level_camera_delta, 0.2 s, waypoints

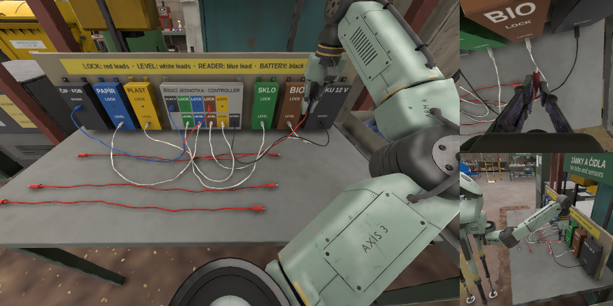R 260 227 482, 1 100 7, 98 0 -21, 12. Base. Head 0 42. Camera 408, 0 67 74, 100 0 0

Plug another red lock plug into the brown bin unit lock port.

R497501522500484499488
